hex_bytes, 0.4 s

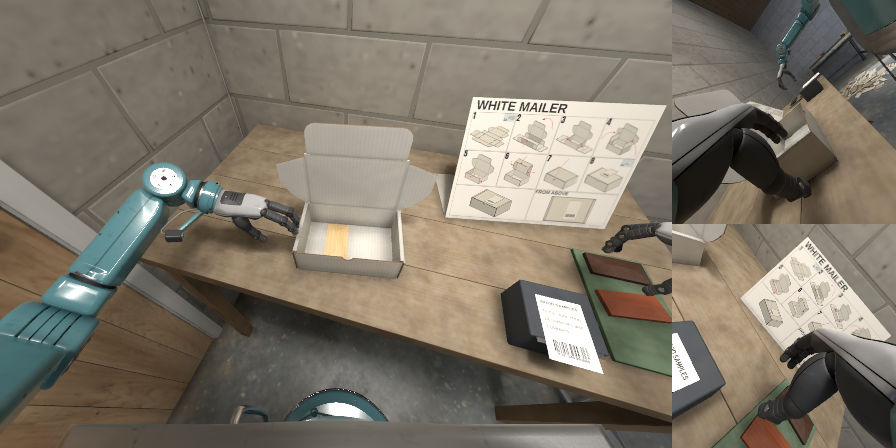R 529 382 206, 0 100 4, -11 -4 99, 67, tips 15 6 125, 21 88 126, 4 88 125. L -130 429 316, 47 88 -1, -88 47 2, 72, tips 15 -3 125, 21 -90 126, 4 -90 126. Base. Head 0 52. Camera 519, 0 78 62, 100 0 0

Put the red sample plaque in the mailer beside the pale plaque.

42C68D8B080D7EBA984C7800800800800800800800800800800800800800800800405800800800800800800800800800800800800800800
